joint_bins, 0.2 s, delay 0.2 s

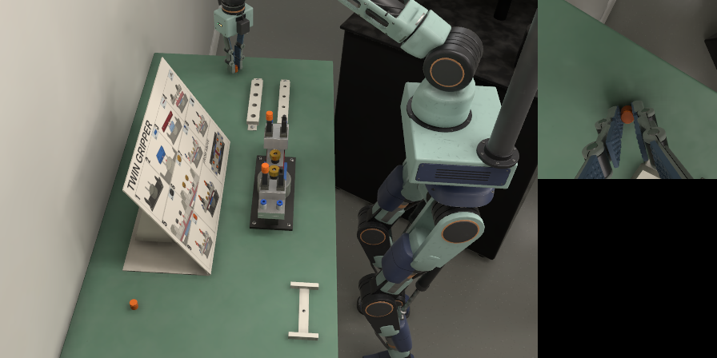R joints 22 62 -24 67 27 56 -5, 550 -356 26, 1 1 -100, -70 -72 -1, 15. Torso joints 418. Base. Camera 360 1154 1144, 4 -69 -73, -100 -7 1

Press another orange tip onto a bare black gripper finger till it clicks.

123 114 127 139 124 131 127 15 128 128 128 128
